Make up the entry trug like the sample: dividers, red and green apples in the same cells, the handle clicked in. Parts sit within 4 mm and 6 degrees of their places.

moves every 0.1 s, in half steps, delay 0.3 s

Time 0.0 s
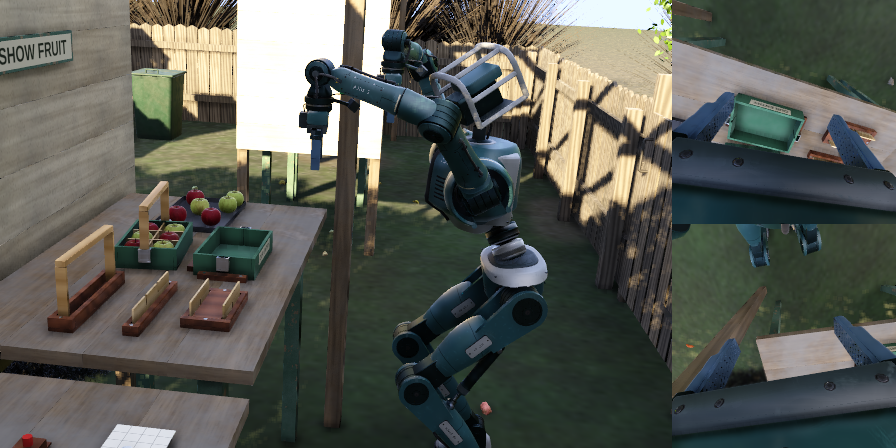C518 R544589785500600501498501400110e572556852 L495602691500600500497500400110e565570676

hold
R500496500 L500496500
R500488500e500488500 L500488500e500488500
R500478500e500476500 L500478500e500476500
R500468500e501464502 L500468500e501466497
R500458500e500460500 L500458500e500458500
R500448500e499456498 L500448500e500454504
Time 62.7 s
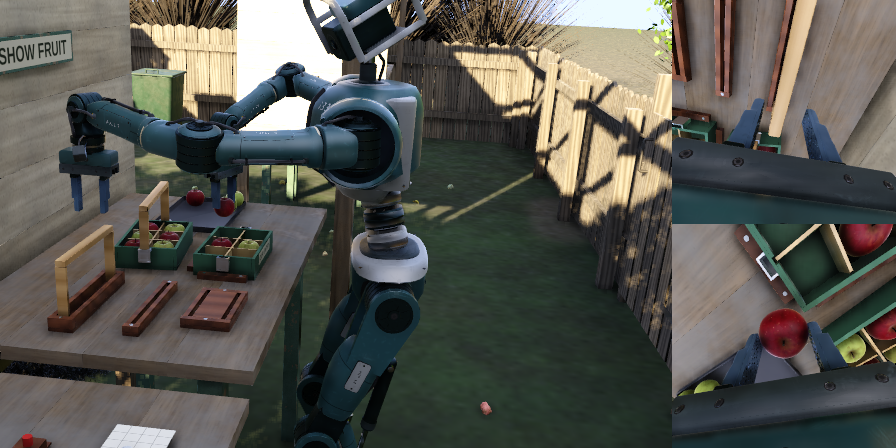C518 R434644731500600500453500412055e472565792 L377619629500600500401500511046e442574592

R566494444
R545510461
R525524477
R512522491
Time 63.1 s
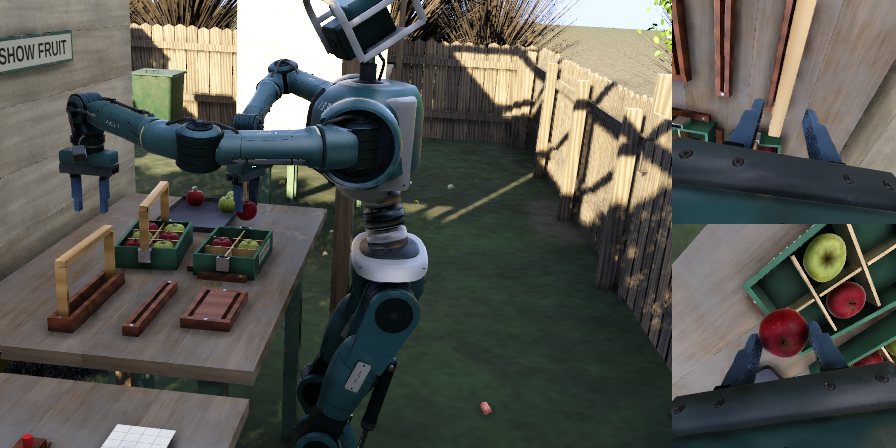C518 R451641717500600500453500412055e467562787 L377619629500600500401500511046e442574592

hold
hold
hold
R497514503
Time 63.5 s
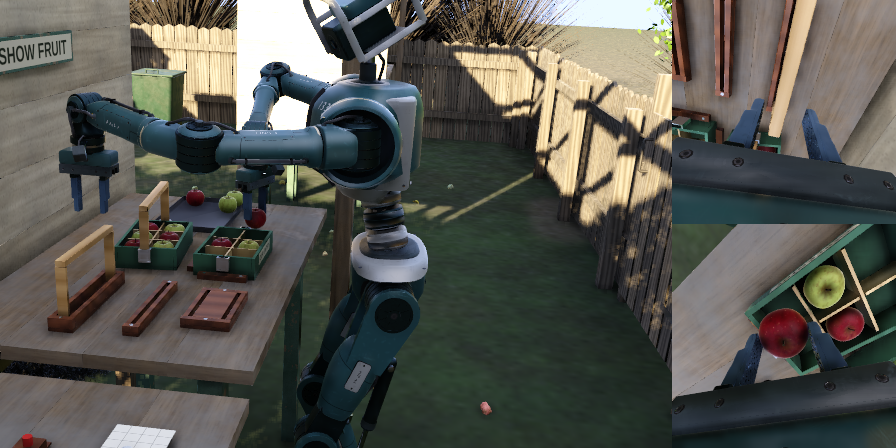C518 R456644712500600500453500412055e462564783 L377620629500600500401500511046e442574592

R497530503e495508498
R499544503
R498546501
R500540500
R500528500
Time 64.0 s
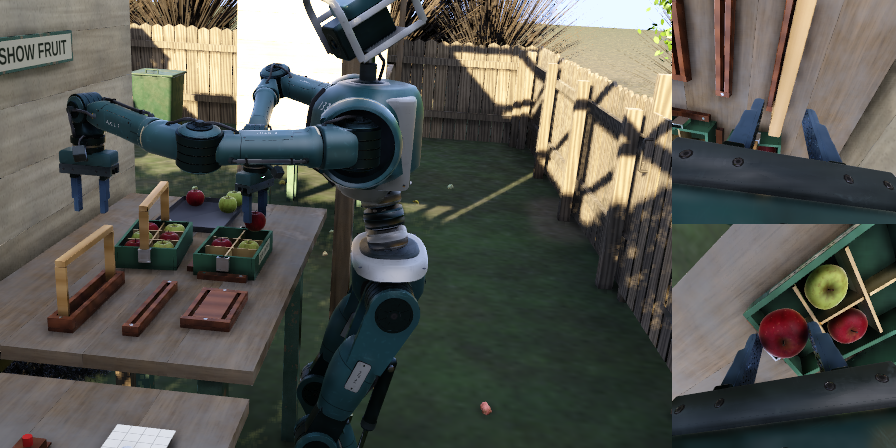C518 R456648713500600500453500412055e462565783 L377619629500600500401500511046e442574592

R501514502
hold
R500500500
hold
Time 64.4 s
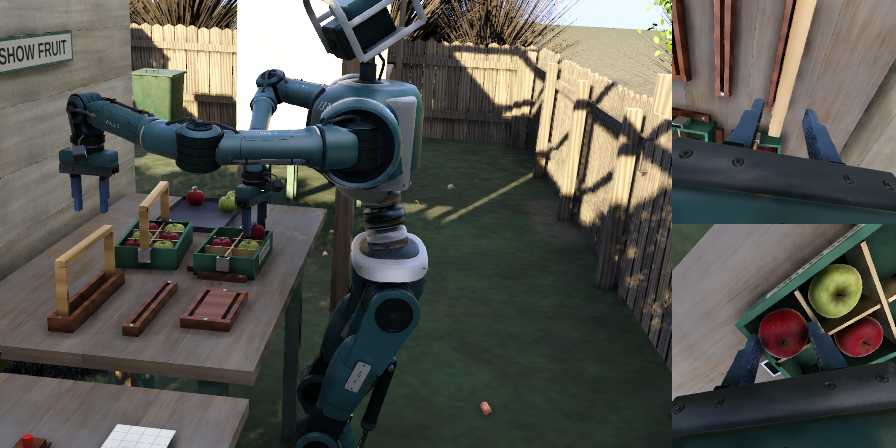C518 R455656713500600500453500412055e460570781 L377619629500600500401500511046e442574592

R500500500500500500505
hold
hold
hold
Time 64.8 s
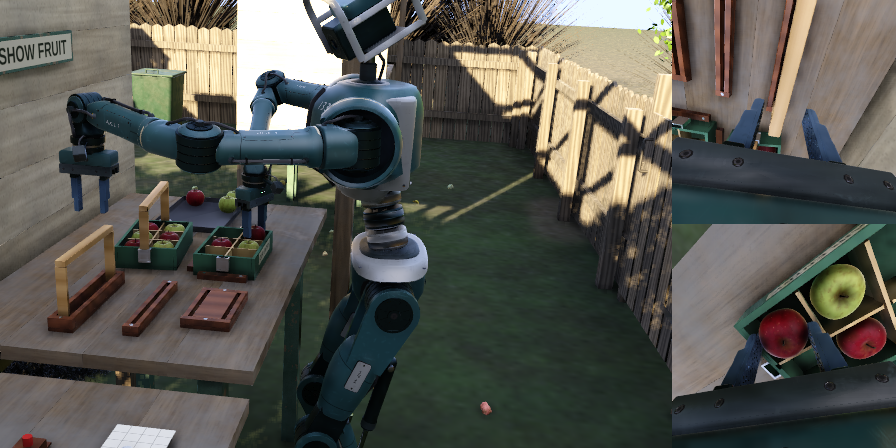C518 R455656713500600500453500412055e460570781 L377619629500600500401500511046e442574592

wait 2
R500480500500500500513
R498458505
R488454530500508500500
R478462560500516500500
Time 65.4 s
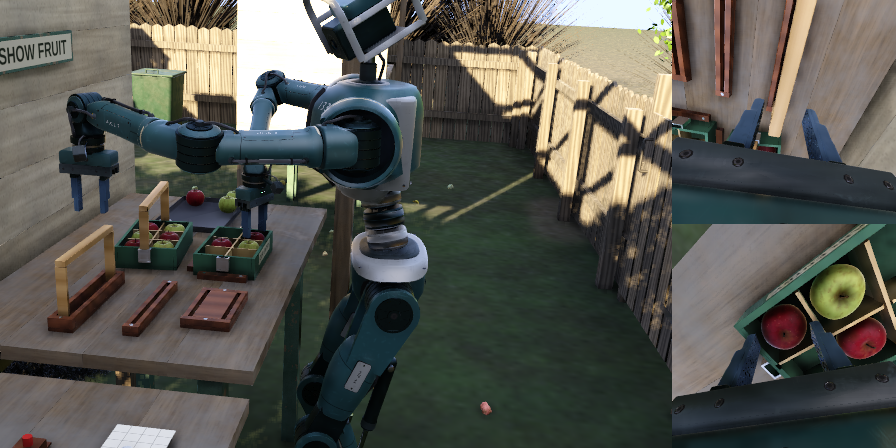C518 R455656713500600500453500412060e460570782 L377619629500600500401500511046e442574592

R471476584500522500500
R467486597500526500500e589498562
R465492604500528500500e589504553
R463494604500528500500
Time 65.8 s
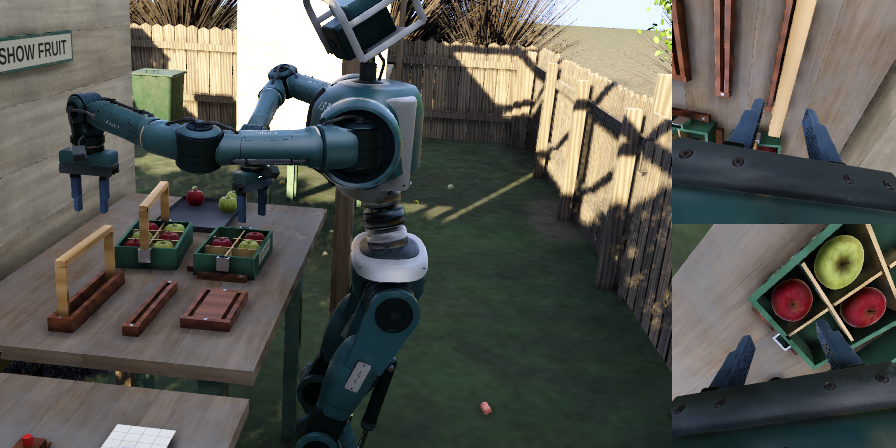C518 R452647721500600500446500416073e468566788 L377620629500600500401500511046e442574592

R463494604502528499500
R463494604502526499500
R463492603502526499500
R463492604500528500500
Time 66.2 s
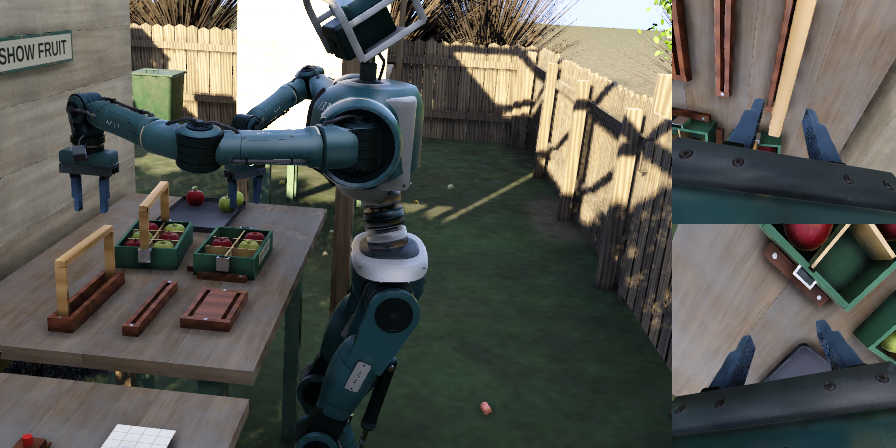C518 R444645743500600499430500428073e486567800 L377619629500600500401500511046e442574592

R463492604500528500500
R463494603502528499500
R463492603502528499500
R465492602503526501500
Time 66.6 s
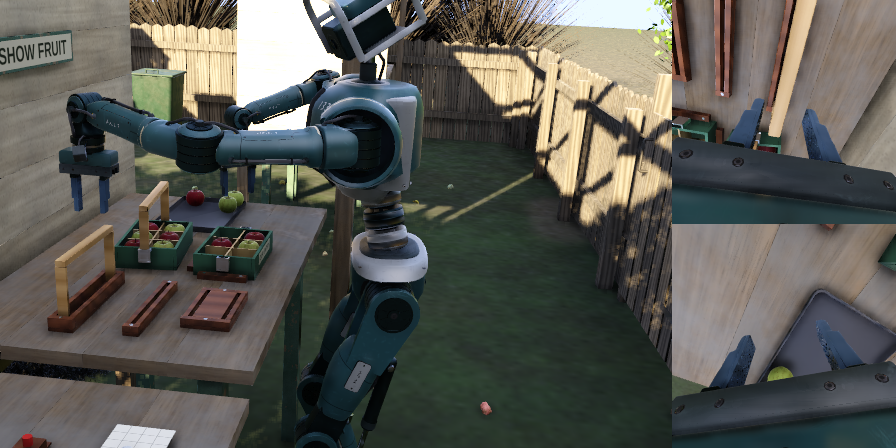C518 R437644765500600499417500444073e498570804 L377619629500600500401500511046e442574592

R467494597501526502500
R469498585500522500500
R478514558502516499500
R487526533503508501500
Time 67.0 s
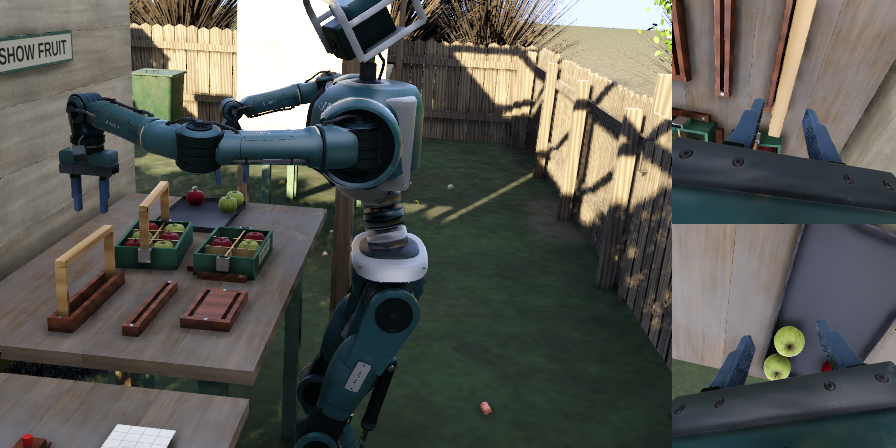C518 R429642787500600500408500461073e501571805 L377619629500600500401500511046e442574592

R496522512
hold
hold
hold
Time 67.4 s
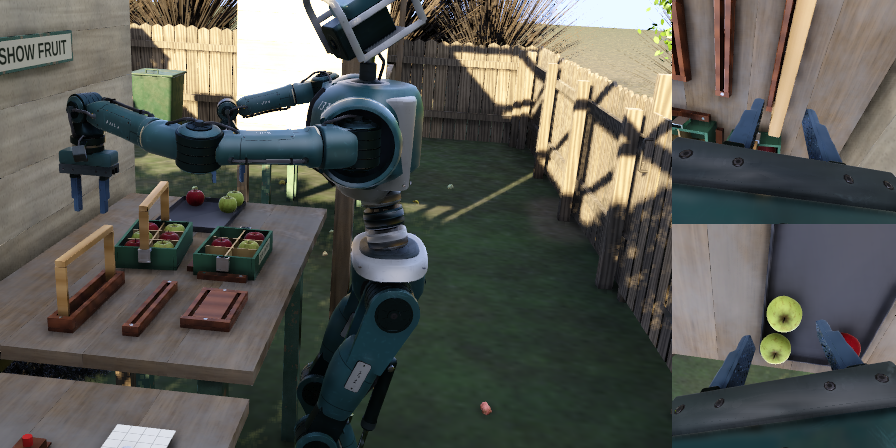C518 R425645798500600500404500471073e498571804 L377620629500600500401500511046e442574592

R500520500
R500542500
R500558500
R500564500
R500556500
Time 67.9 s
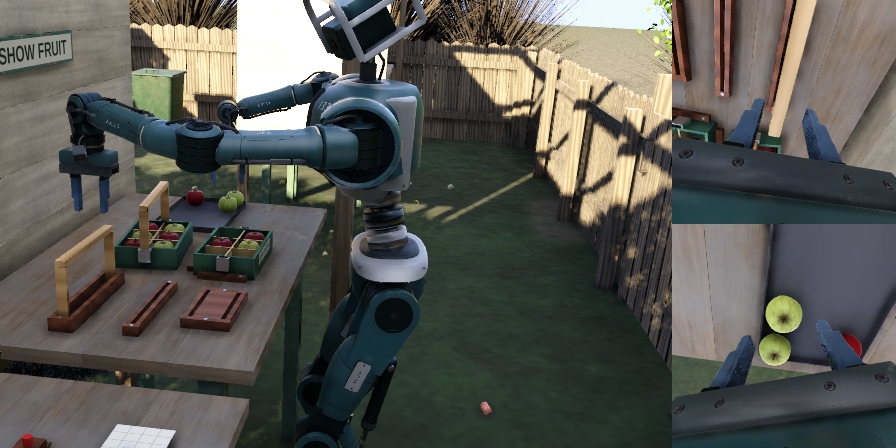C518 R425647798500600500404500470073e497572804 L377619629500600500401500511046e442574592

R501540502
R500520500
R500508500
hold
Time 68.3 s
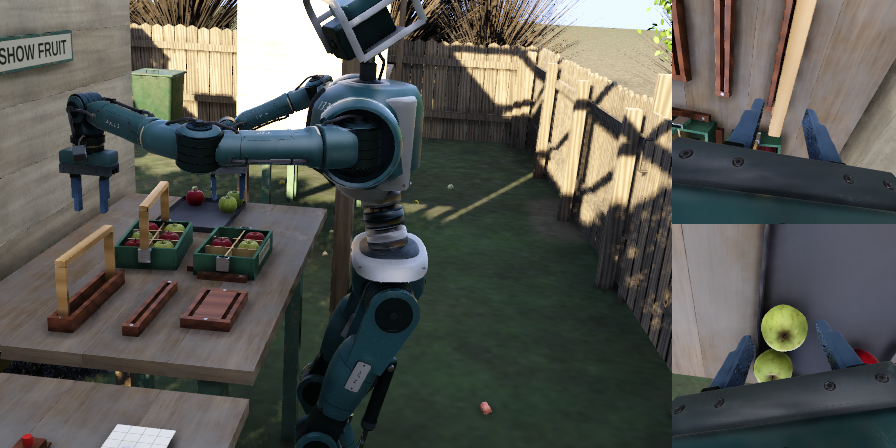C518 R425659798500600500404500470073e494574803 L377619629500600500401500511046e442574592

hold
R500498500500502500480
hold
R500500500500500500500
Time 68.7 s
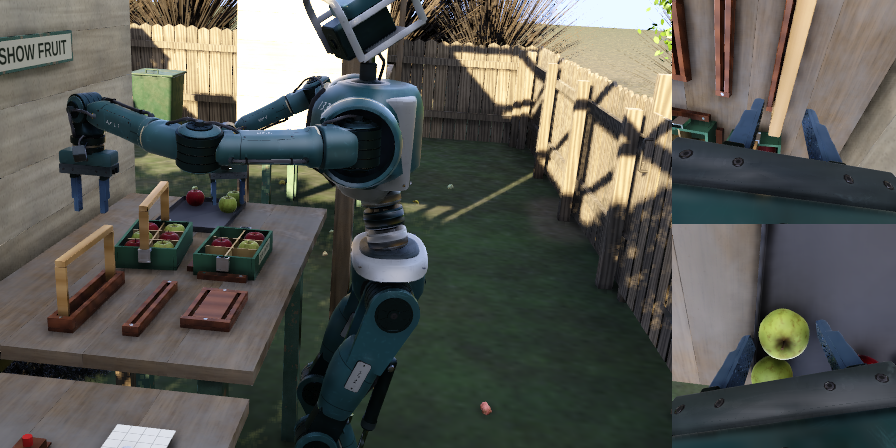C518 R425662798500600500405500470073e493574803 L377619629500600500401500511046e442574592

hold
hold
hold
R500482500500500500497
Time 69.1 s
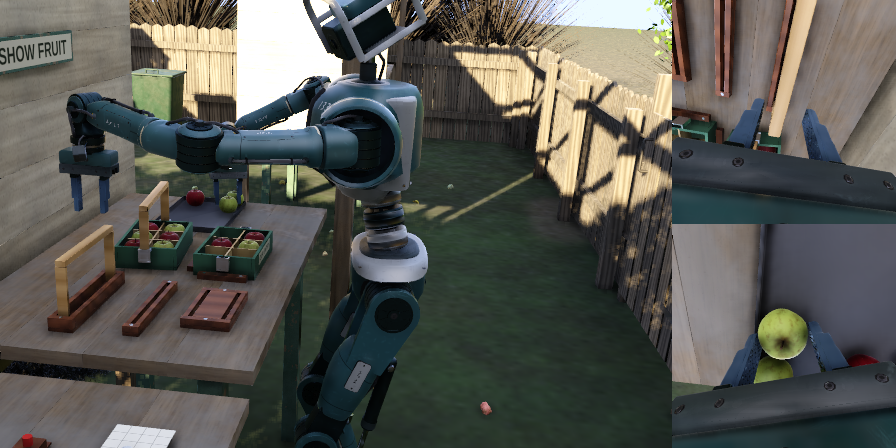C518 R425662798500600500404500471055e493574803 L377619629500600500401500511046e442574592

R499464498500500500497
R500446485500500500497e515484505 Le499500498
R505440464
R511454434
R514474409
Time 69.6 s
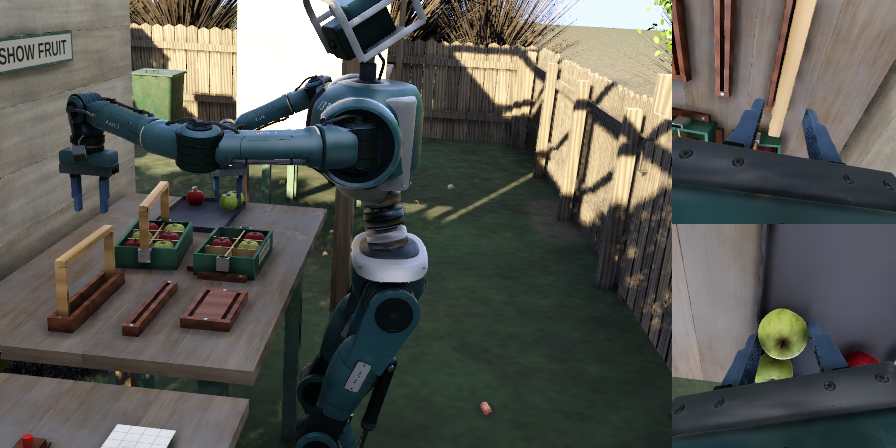C518 R425660798500600500404500471055e494574803 L377620629500600500401500511046e442574592

R515484395
R515486391
R517486390e472486489
R518488392
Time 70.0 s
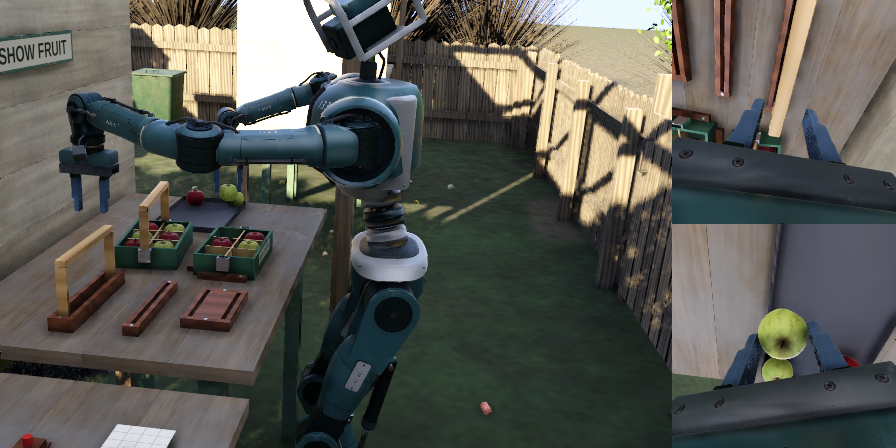C518 R427649785500600500404500471055e497572804 L377619629500600500401500511046e442574592

R516486393
R517486395
R516486393
R516486393e434482463
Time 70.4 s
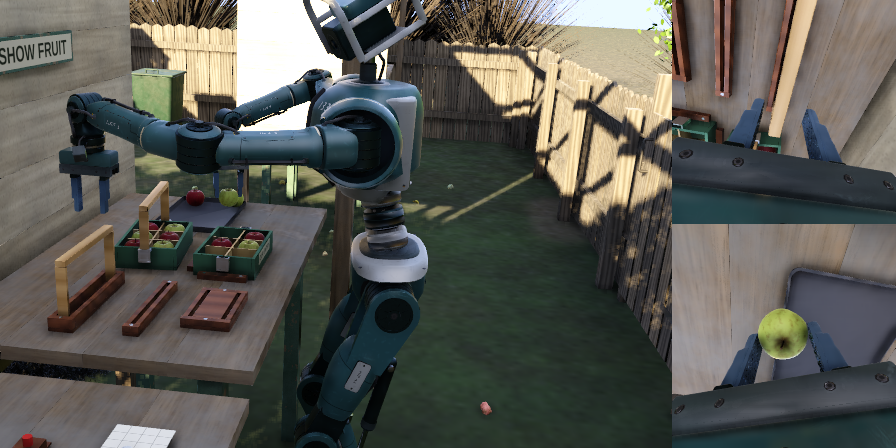C518 R430646762500600500404500471055e491569802 L377620629500600500401500511046e442574592

R516486393e433480460
R515486395e429482450
R516488399e432486447
R513492411e442488450
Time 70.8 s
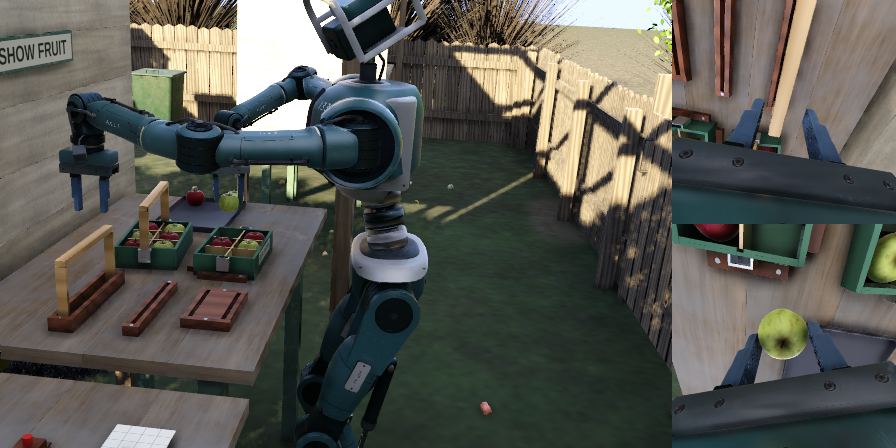C518 R434644742500600500404500471055e479567796 L377619629500600500401500511046e442574592

R509510441
R504524466
R502522489
hold
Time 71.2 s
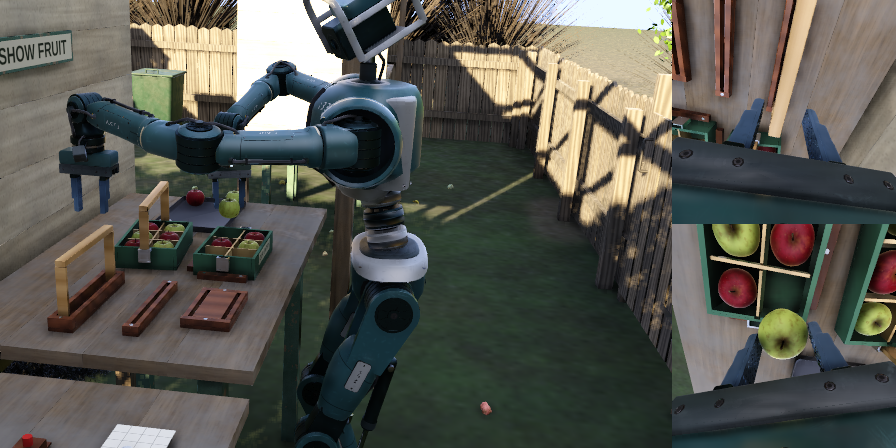C518 R438641719501600500404501471055e465563785 L377620629500600500401500511046e442574592

hold
hold
R498514501
R498528501
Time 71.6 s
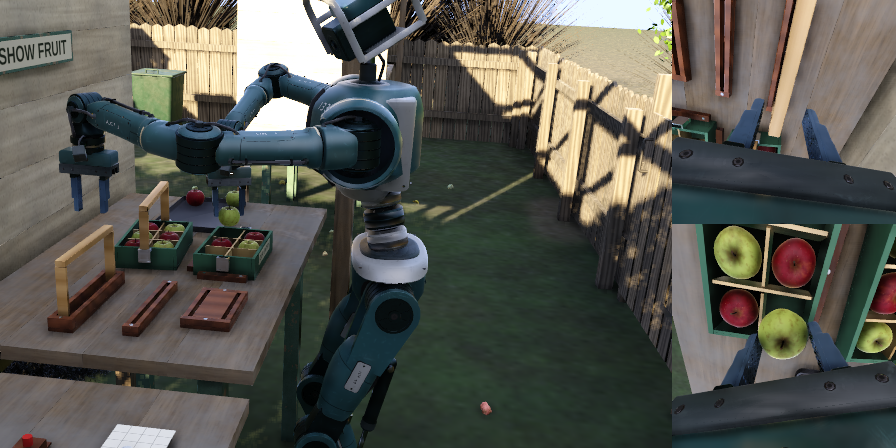C518 R438645714501600500404500471055e461565782 L377619629500600500401500511046e442574592

R499540503
R499542503
R500536500
R500526500
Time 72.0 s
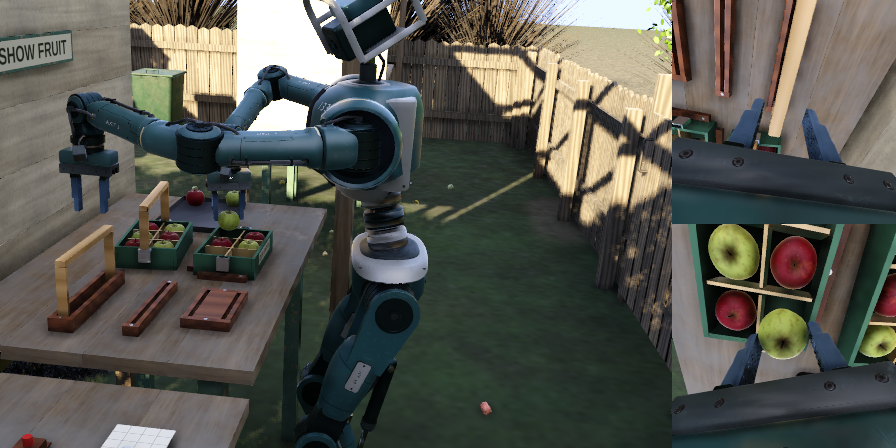C518 R438649714501600500404500471055e460566782 L377619629500600500401500511046e442574592

R500514500
R500504500
hold
hold
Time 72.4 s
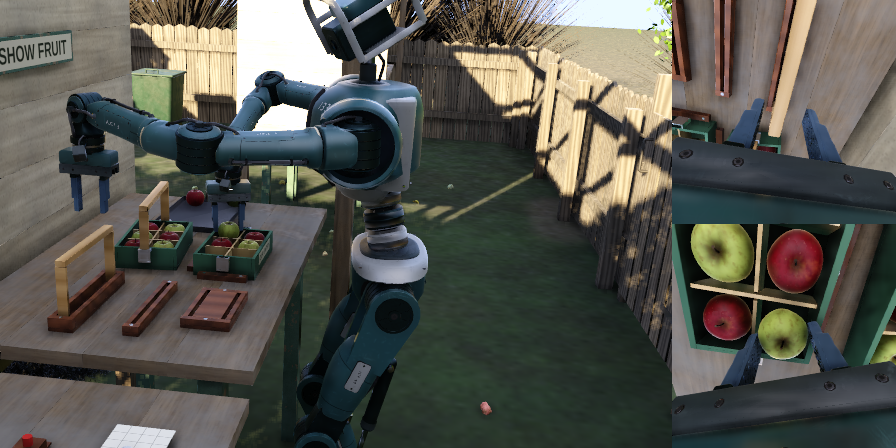C518 R438656714501600500404500471055e459570781 L377619629500600500401500511046e442574592

R500500500500500500505
hold
hold
hold
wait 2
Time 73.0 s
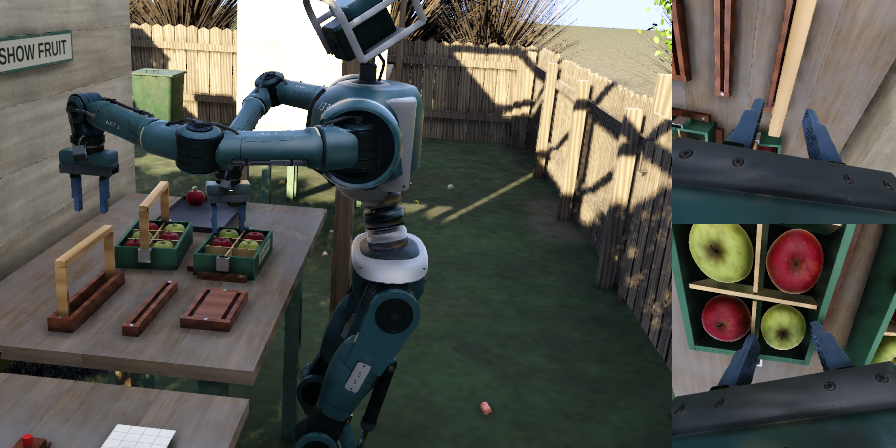C518 R438656714500600499404500471060e459571781 L377619629500600500401500511046e442574592

R500478500500500500512
R500458506
R497454531
R494464562e550478547
R489476588
R491488602
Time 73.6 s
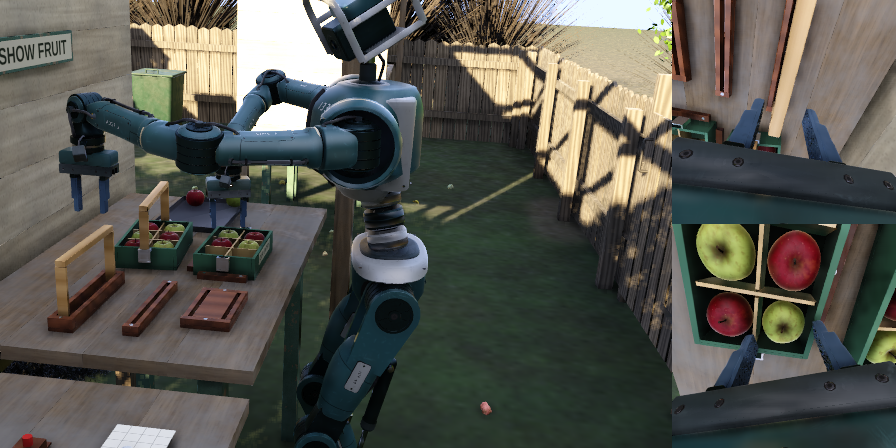C518 R438653715500600500404500471065e460569782 L377620629500600500401500511046e442574592

R491494609
R489496609
R489496609
R489494609
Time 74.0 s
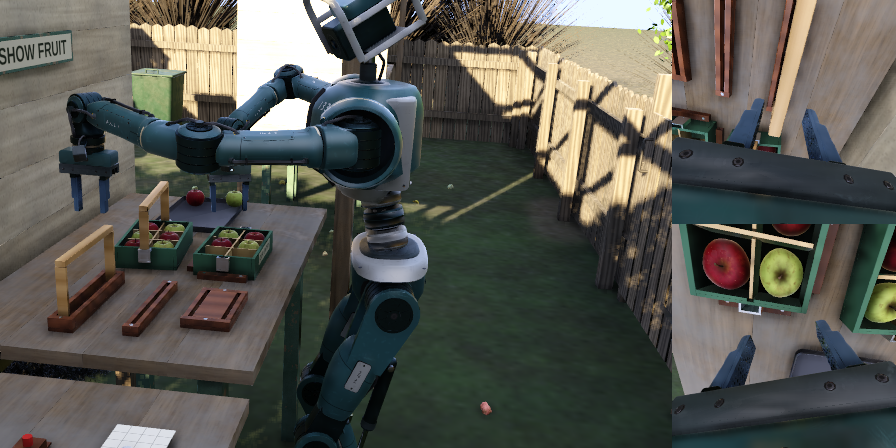C518 R436646732500600499404500471072e474566793 L377619629500600500401500511046e442574592

R488492608e557506521
R490494607e551502516
R490494607
R490496611
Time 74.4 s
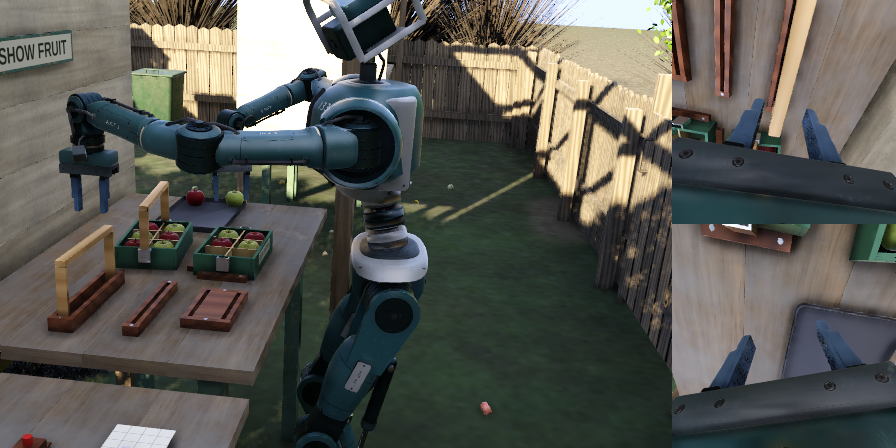C518 R434645755500600499404500471072e490569801 L377619629500600500401500511046e442574592

R489494609
R489494609
R488494608
R489496605
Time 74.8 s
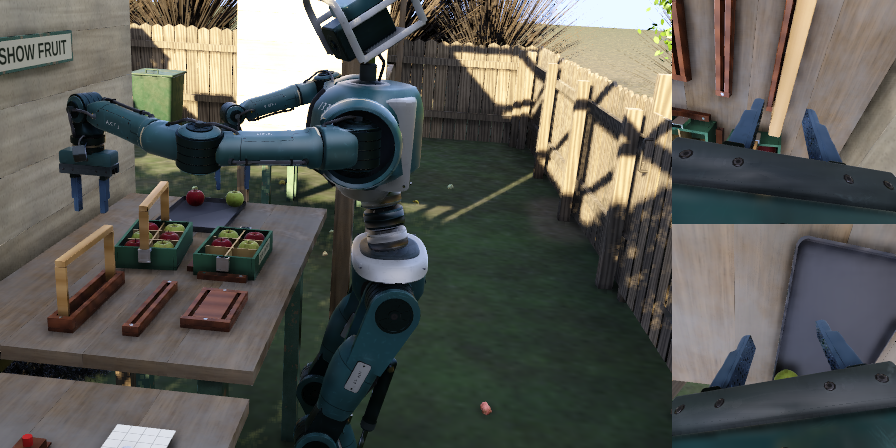C518 R432644775500600499404500471072e500571805 L377619629500600500401500511046e442574592

R490496601
R492498589
R494514560
R496528534
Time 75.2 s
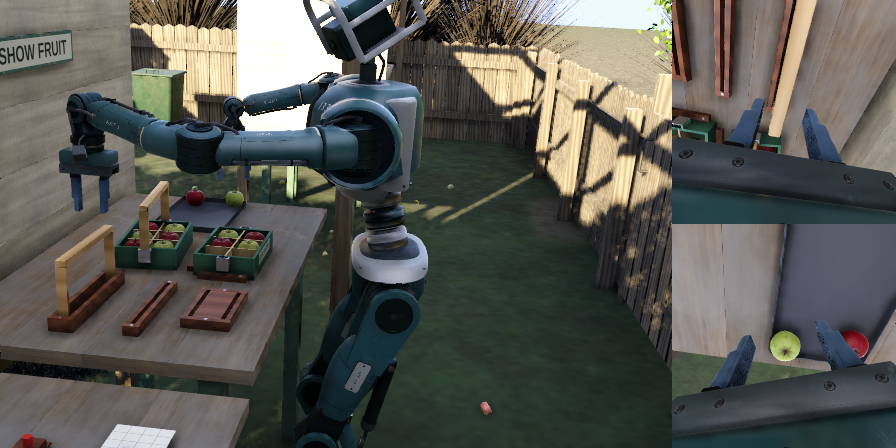C518 R429642801500600499404500471072e503572805 L377619629500600500401500511046e442574592

R498522511
hold
R500500500
hold
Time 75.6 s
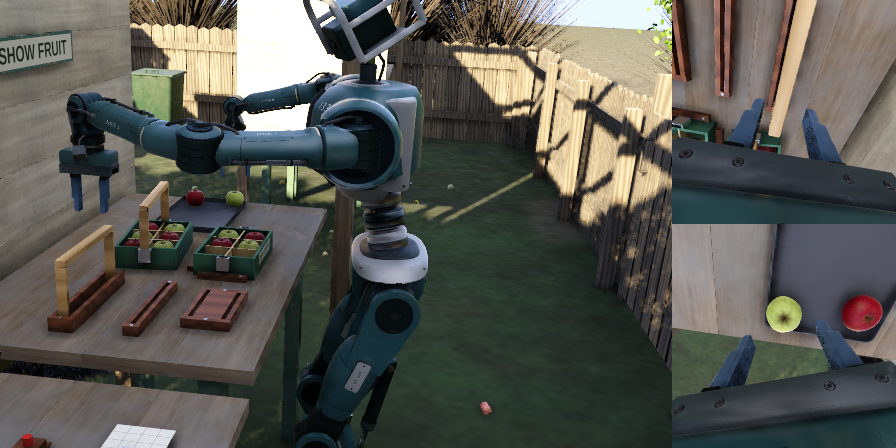C518 R427645815500600499404500471072e500572805 L377619629500600500401500511046e442574592

R500504500
R502520499
R502538499e488500496
R502554499e483500496
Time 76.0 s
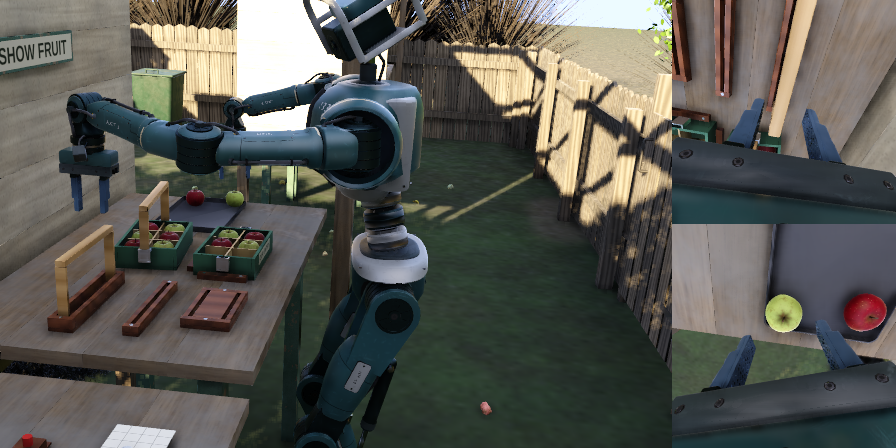C518 R427646815500600500404500471072e500572805 L377619629500600500401500511046e442574592

R499558498e481506497
R500554500e483514496
R500540500e488514496
R500520500
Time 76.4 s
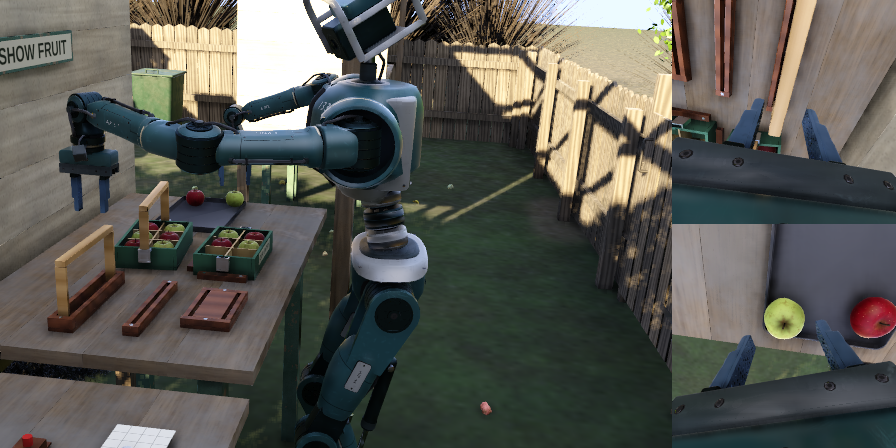C518 R428653815500600500404500471072e498572804 L377619629500600500401500511046e442574592

hold
hold
hold
R500500500500500500480
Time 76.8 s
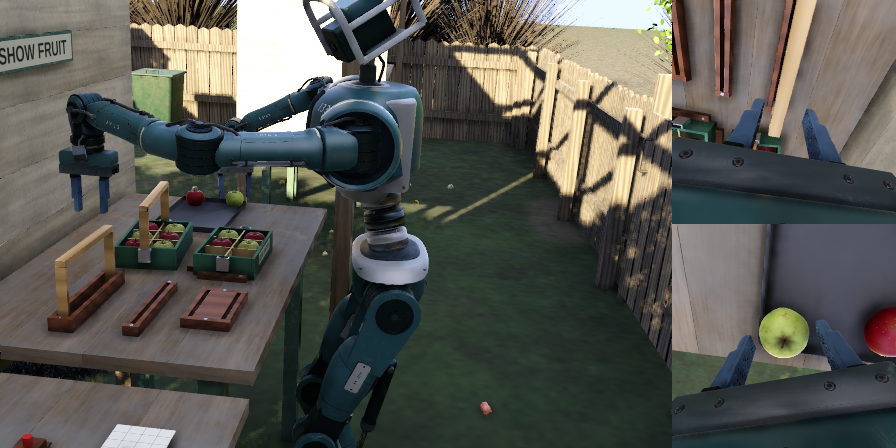C518 R428662815500600500404500471072e495575803 L377620629500600500401500511046e442575592

hold
hold
hold
hold
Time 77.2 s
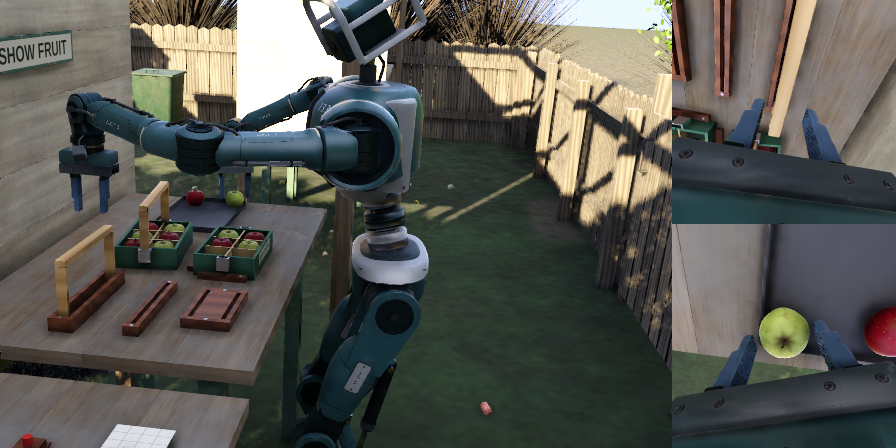C518 R428662815500600500404500471063e495575803 L377619629500600500401500511046e442575592

hold
R500482500
R500462496
R502446482
R502442461
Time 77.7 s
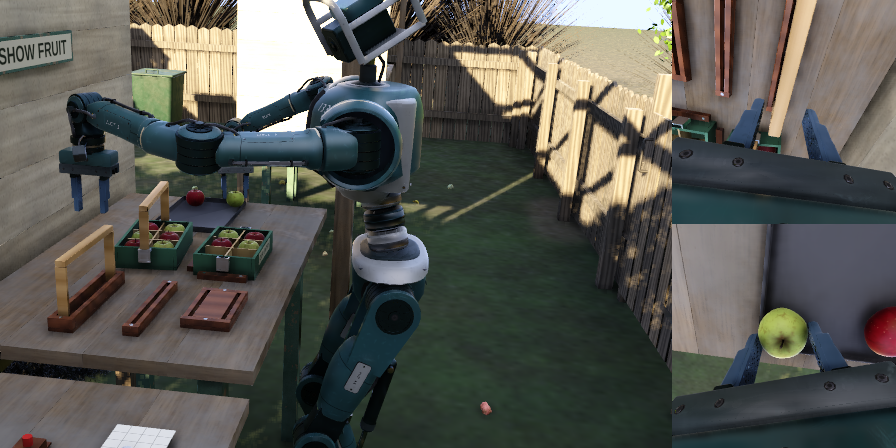C518 R428662815500600500404500471055e495575803 L377619629500600500401500511046e442575592

R501458431
R503478402
R504490389
R506492388
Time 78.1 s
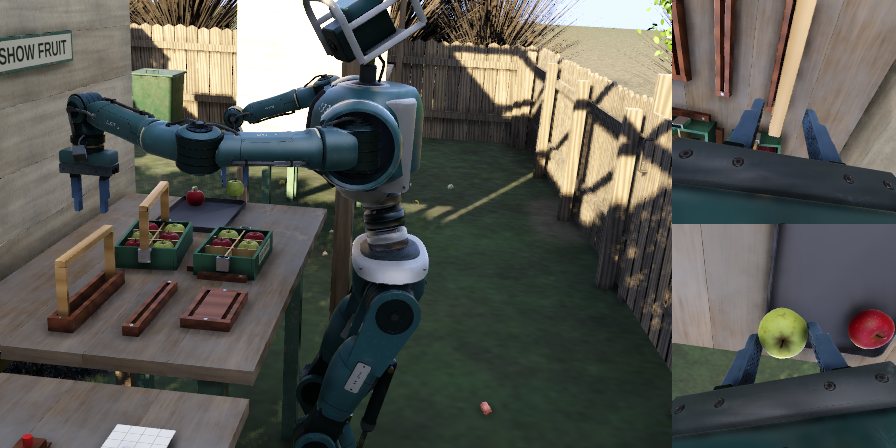C518 R428651809500600500404500471055e500573805 L377619629500600500401500511046e442575592

R506492388
R504490389
R505490386e461486489
R505492386e454484486
